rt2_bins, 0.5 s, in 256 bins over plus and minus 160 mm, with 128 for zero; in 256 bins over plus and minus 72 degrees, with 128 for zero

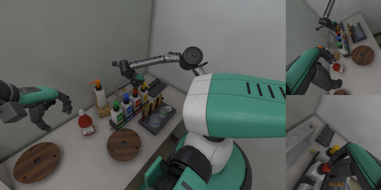R 544 -132 245, 1 0 -100, 3 -100 0, 0, tips 15 45 122, 23 51 125, 5 50 123, -10 42 58, -22 41 52. L 429 329 463, 0 0 -100, -35 94 0, 53, tips 16 -13 125, 24 -81 126, 7 -81 126, -10 -40 66, -21 -39 60. Base. Camera 97 348 800, 45 -57 -69, -74 -67 7

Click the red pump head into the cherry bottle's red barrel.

0 123 119 169 128 126 140 143 128 110 131 128 141 129 128 141 130 128 128 131 128 127 130 128 128 128 128 128 128 112 128 128 128 128 128 128 128 128 128 128 128 128 128 128 128 128 128 128
